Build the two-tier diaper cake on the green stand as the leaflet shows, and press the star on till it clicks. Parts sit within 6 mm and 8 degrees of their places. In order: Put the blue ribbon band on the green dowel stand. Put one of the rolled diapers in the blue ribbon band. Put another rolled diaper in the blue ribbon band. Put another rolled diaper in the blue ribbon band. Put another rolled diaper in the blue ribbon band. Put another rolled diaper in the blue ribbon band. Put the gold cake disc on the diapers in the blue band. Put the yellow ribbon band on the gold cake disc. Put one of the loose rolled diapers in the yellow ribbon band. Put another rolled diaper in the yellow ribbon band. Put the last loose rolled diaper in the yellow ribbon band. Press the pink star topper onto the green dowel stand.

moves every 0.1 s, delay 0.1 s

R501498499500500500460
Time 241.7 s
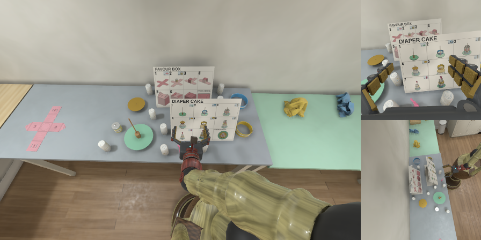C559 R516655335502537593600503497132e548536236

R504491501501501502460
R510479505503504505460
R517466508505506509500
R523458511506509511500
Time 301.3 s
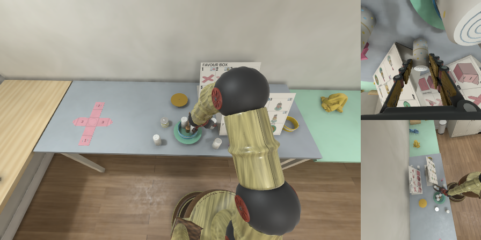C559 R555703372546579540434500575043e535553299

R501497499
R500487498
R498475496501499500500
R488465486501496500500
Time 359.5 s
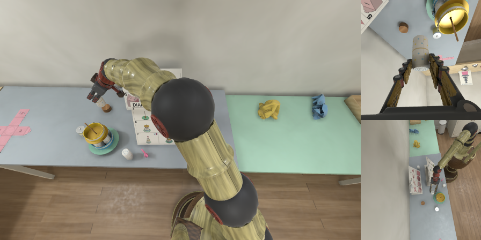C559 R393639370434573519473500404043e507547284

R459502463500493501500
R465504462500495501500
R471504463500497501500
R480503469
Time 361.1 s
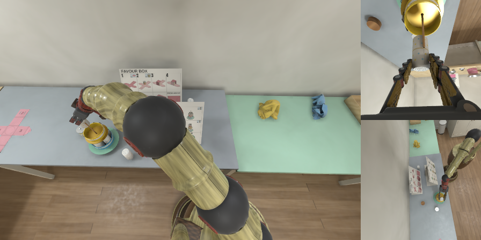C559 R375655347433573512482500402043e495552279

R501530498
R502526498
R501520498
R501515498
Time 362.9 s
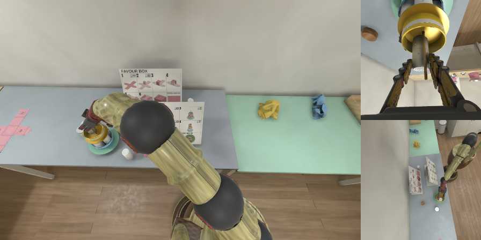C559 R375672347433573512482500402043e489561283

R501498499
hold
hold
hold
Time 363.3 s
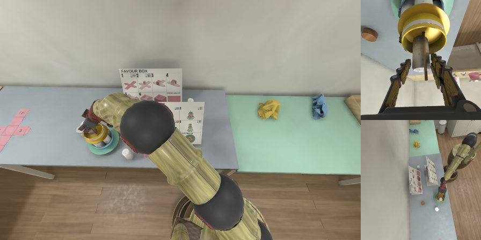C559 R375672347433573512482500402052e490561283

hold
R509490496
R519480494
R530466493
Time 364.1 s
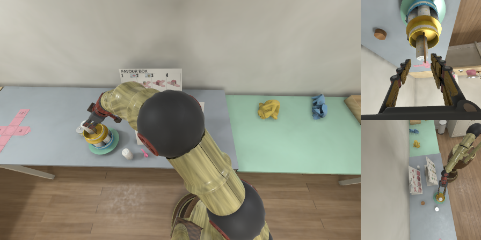C559 R392656346432572513482500402052e502547278

R547483524500502499500
R548489529499502499500
R548490530500503499500
R548490531500503499500
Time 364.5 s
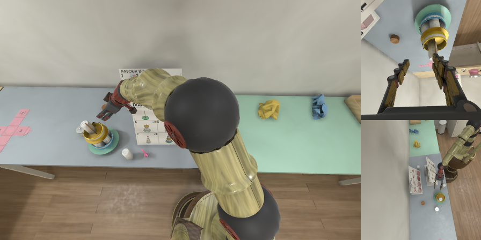C559 R411650356433573515479500402061e513541278

R548491530500503499500
R548492531
R547492532500503500500
R547492532500503499500
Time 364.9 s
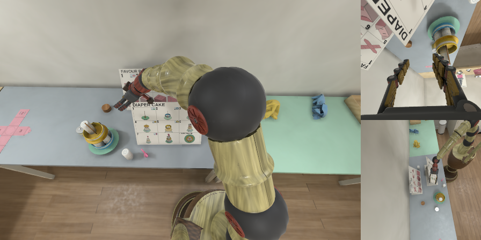C559 R430646370434573517475500403061e522539281

R547493531500503499500
R547494531500503499500
R547497531500503499500
R548500530500503499500
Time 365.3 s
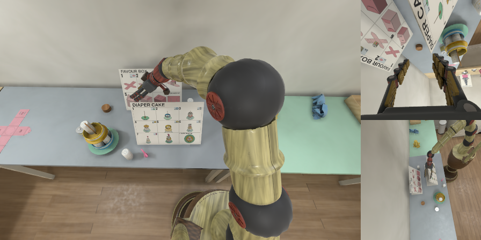C559 R449644383435574519471500404061e529539285

R549504528500503499500
R549508526500503499500
R548513524
R548519522500502499500
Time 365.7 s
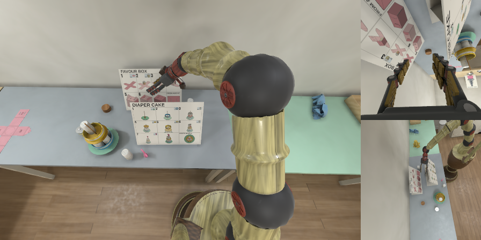C559 R468647395436574521468499405061e536541291

R548521519501503500500
R547525516501503500500
R547527512500502499500
R546529511500502499500
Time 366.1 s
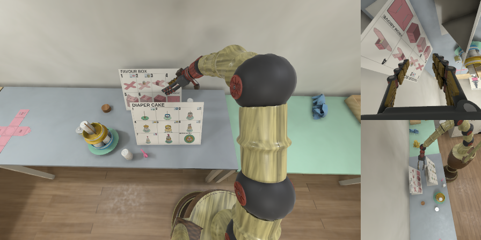C559 R487657404437574523465500406061e543546299

R545531510
R545533508500502500500
R545533507500502499500
R545533506501502499500
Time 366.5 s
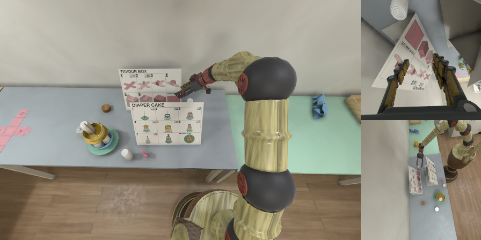C559 R506671408438574524463499407061e551553307

R545532506501502499500
R543530504
R538527502500502500500
R529521499
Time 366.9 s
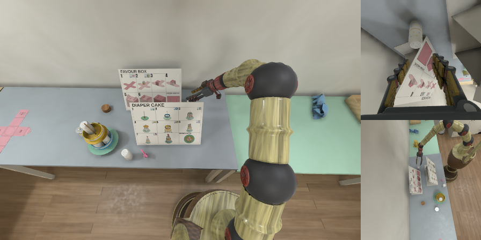C559 R524685411439575525462500408061e560561313

R521515498
R511506498
hold
hold
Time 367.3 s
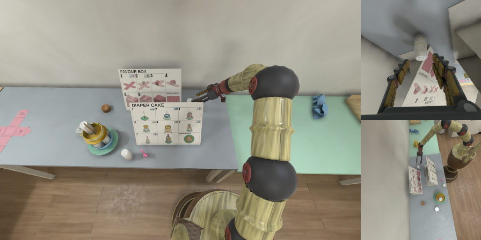C559 R531691411439575526461500408061e564566316

hold
R501498499
hold
hold
R501497499
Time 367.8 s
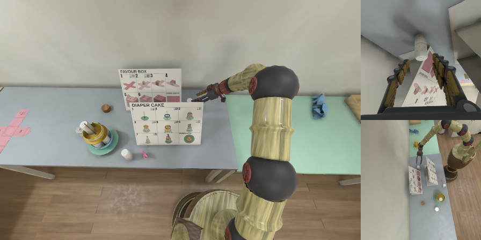C559 R531691411439575526460500408061e564566316

hold
hold
hold
R496505501
R491513502
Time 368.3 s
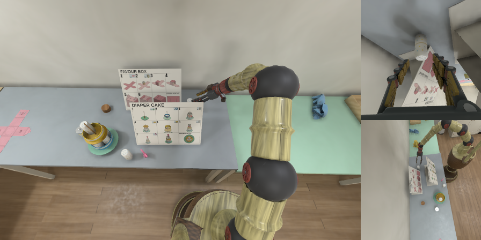C559 R531691411439575526460500408061e565566316

R487518503
R487517504
R488516504
R489514503501500500460
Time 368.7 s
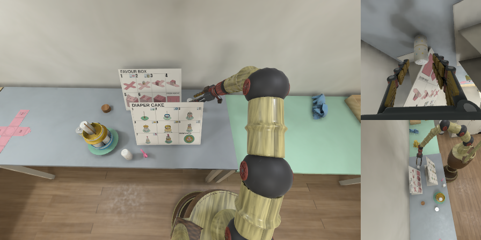C559 R526698413439575526461499408061e562571320

R490510503501500500460
R492509502500500500460
R496504501
hold
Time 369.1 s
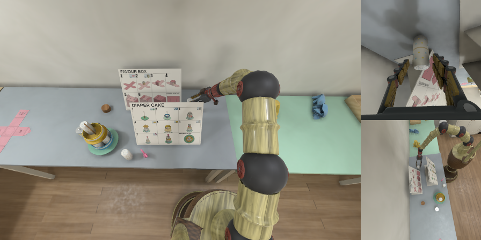C559 R522703415439575526461500408061e560575323

R500498498501500500460
R501498498501500500460
R500498498500500500460
R501498499500500500490
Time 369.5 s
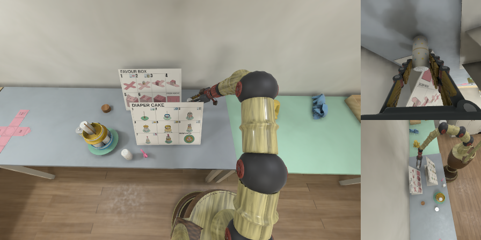C559 R521704415439575526461500408044e560576323

R500498499500500500490
R501498499500500500490
hold
R501496498
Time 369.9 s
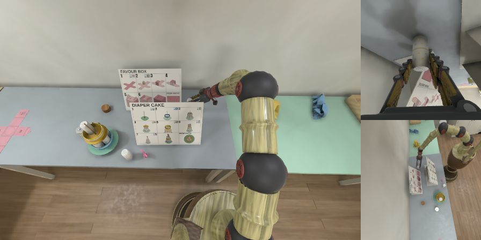C559 R521704415439575526461500408043e560576323

R500486497
R499474496500499500500
R493460491500497500500
R486453485500494500500
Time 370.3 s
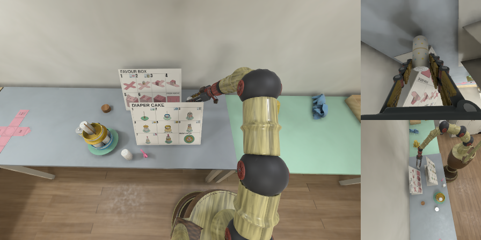C559 R521698414439575526461500408043e559572321

R477452481500491500500
R470456480500490500500
R462463484499491501500
R456468488499493501500
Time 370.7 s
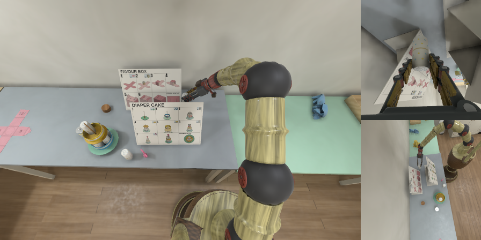C559 R511679408437575519472501404043e556561313

R451473492500494501500
R449476494500496500500
R448479495500497500500
R448480496500497501500
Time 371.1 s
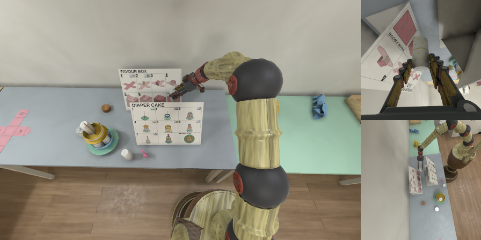C559 R491670405436575514479500402043e547556309

R448481495
R448481495501498501500
R448481493501498501500
R449480491500498501500
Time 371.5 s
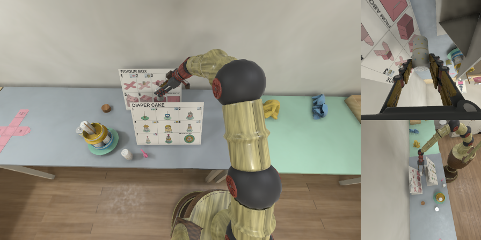C559 R469663403435575512482500402043e537555307

R449481490500498500500
R449482489500498500500
R449483488500498501500
R449483486500498501500
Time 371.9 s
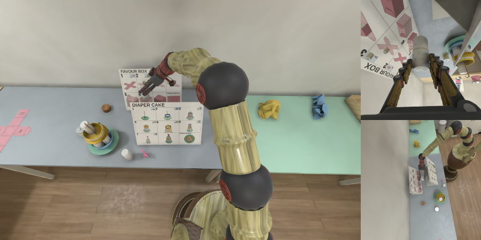C559 R447656399435575510485500401043e528555304

R449483484501498501500
R450484482501498501500
R452485478500497501500
R454486473500497500500
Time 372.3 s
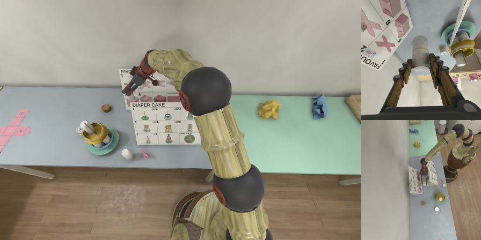C559 R426650393434575508488500401043e519555301

R457488466500497500500
R461489460500497501500
R466491456500496501500
R469491454500496501500
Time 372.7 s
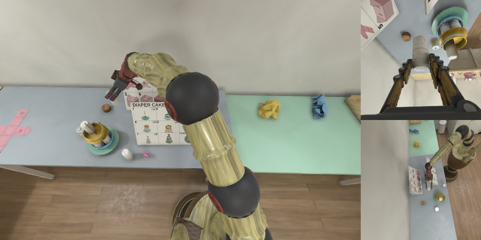C559 R409646379434575505492500400043e512553295

R471492453500496500500
R471491453500496500500
R473492455500496500500
R476493460
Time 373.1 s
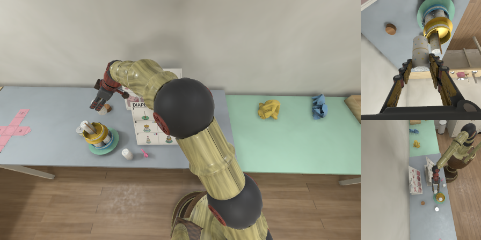C559 R396643360434575502498500400043e507549286

R483495468
R488495477
R495497487
hold
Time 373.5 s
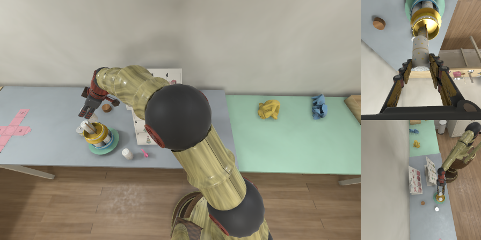C559 R390642349434575501499500400043e505546280

hold
hold
R496504497
R492511495
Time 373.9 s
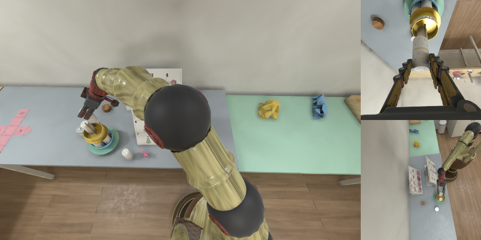C559 R389642349434575501499500400043e505546280

R492519495
R495522496
R499526497
R501530498
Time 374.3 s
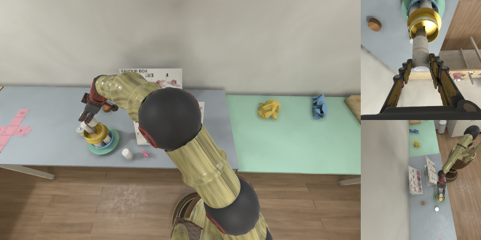C559 R386651348434575501499500400043e502549281

R501533498
R500531499
R501526498e487515511
R502521498e489513510
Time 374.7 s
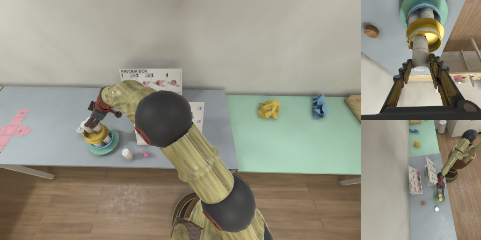C559 R386665348434575500499500400043e498555284

R501514498e491512508
R502512498e492513507
R501506498e493510505
R501501499e495507504
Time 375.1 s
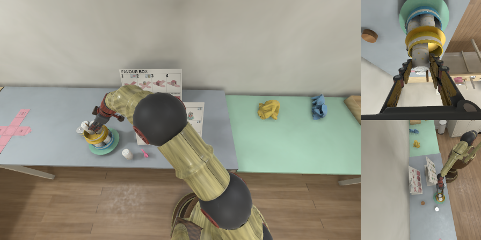C559 R386672347434575501499500400043e496559287

Re495506503
hold
R501498498500500500514
R501498498500500500509
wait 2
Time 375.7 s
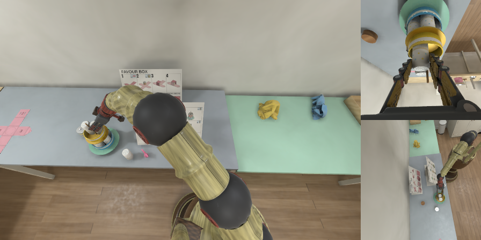C559 R386673347434575501499500400044e495559287

hold
hold
hold
hold
R509489499
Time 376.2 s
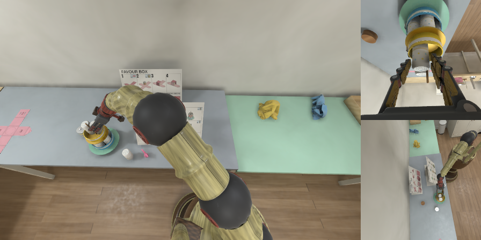C559 R386673347434575501499500400052e495559287

R516478497500500501500
R514464492500500504500
R506457484500501507510
R496451478500502510500
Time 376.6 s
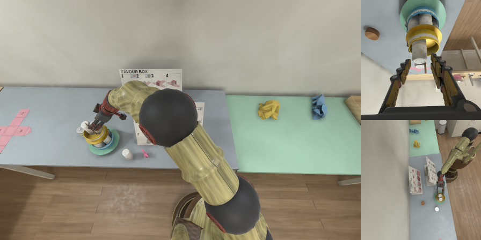C559 R391663346431572501499500400052e500553284

R490449474499503512500
R490451473498504514500
R492456474498506515500
R496463477498507515500
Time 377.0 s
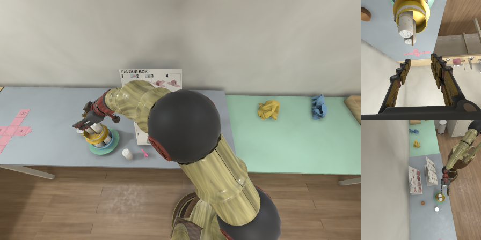C559 R387643336419559504493498400056e507544275

R499469481498508513500
R503478485498510511500
R506484488498511510500
R510491491498512508500
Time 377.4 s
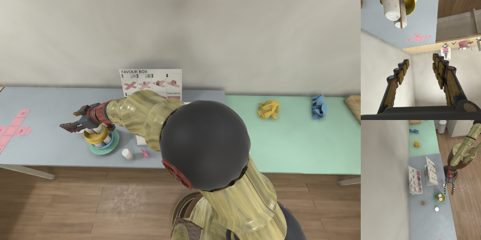C559 R387632330412544514480492402062e513539266

R513496493498513506500
R517503494498514504500
R520508494498514502500
R525515495497515499500
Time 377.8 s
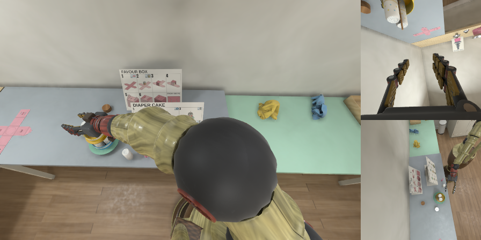C559 R393633327412538530463487408062e517537259

R527521494497515497500
R531531491497515495500
R533538488496514493500
R535544486495512491500
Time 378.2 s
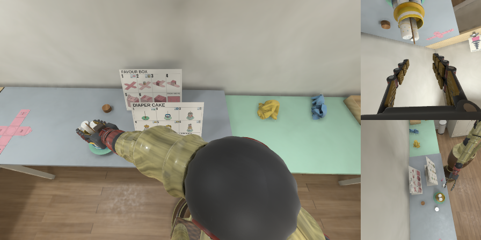C559 R402641326421542544447486417062e520538253

R533545485495510490500
R532546484496509490500
R530546483496507489500
R530547482496506489500
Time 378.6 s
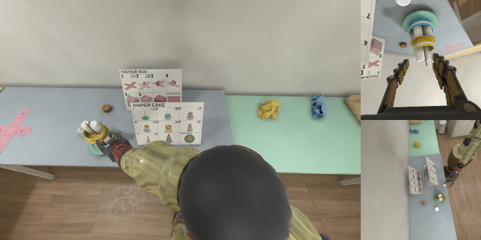C559 R418663319436556552432490427062e519540251

R528546481495505489500
R527545481496504489500
R523540483496503490500
R519531487497502492500
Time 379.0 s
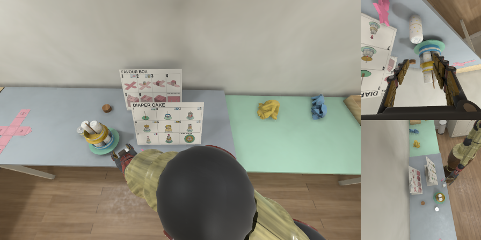C559 R429682312449568552427497432062e512543252

R513521491498501495500
R508510494
hold
hold
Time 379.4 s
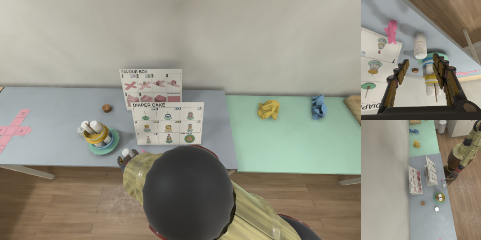C559 R434690309454573551426500433062e508545253

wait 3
R500499499
hold
R500498498
hold
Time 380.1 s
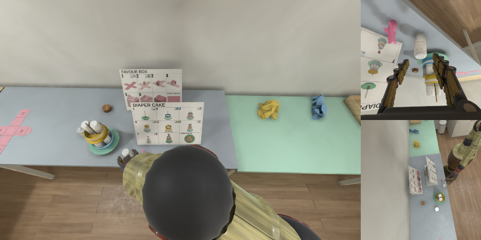C559 R434690309454573551426500433062e508545253

hold
hold
R497509504500500499500
R493519509
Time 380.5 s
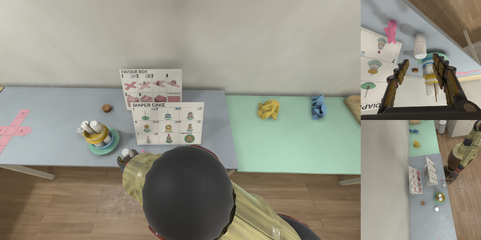C559 R433690309454573551426500433062e508545253

R491525511
R491521511
R492516510
R494510508500500501460
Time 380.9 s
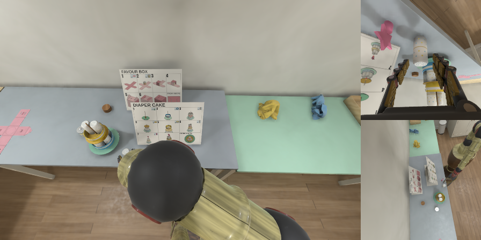C559 R430700314455573551425500433062e501552258

R497506504500500501460
R498502501500500500460
hold
R500499499500500500460
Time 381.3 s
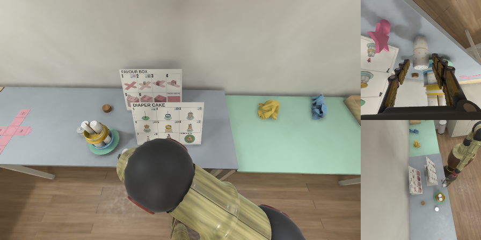C559 R428703316455573551425500434056e498556260

R501499499500500500460
R501498499500500500460
R501498499500500500490
R501498499501500500490
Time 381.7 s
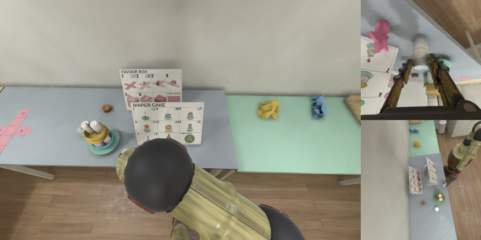C559 R428703316455573551425500434043e497556260

R501498499501500500490
hold
hold
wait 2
R500487499
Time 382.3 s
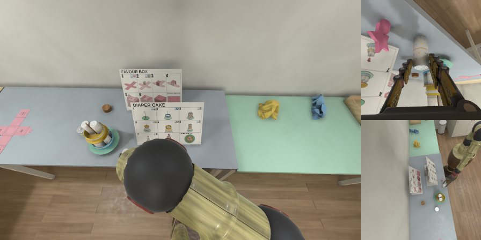C559 R428703316455573551425500434043e497556260

R499476501500501500500
R496465510500505500500
R493462520500509500500
R490462526500511500500
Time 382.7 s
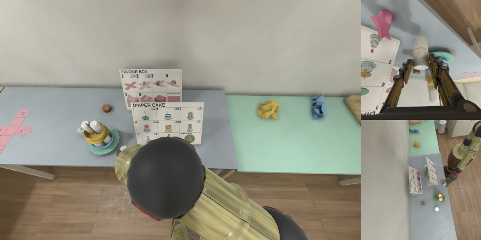C559 R426693319457573553423500437043e500551259

R489466526500511500500
R492473520500509500500
R495479513501506500500
R499488506
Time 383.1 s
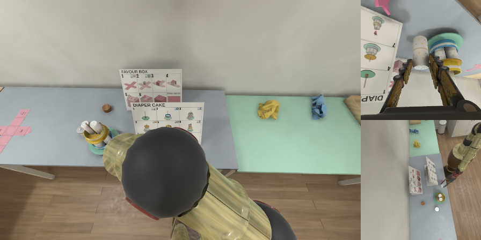C559 R422681329465574558415500448043e501544259

R500494501
hold
hold
B498501500
